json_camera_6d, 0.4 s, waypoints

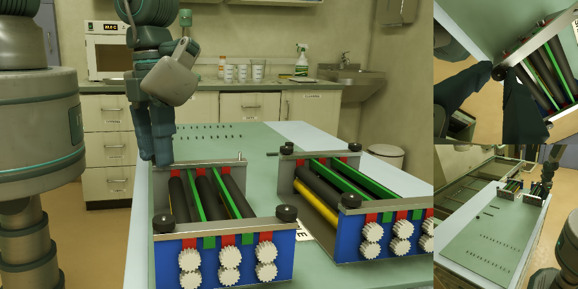R -91 23 573, 6 98 21, 72 10 -69, 24. Base. Camera 296, 1 -96 -28
{"arm": {"position": [-0.091, 0.023, 0.573], "rotation": [0.691, -0.193, 0.696, 0.720, 0.100, -0.687], "gripper": 0.024}, "base": [0.000, 0.000, 0.000]}

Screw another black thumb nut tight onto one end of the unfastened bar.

{"arm": {"position": [-0.097, 0.024, 0.569], "rotation": [0.997, -0.014, 0.077, 0.078, 0.176, -0.981], "gripper": 0.001}, "base": [0.001, -0.001, 0.000]}
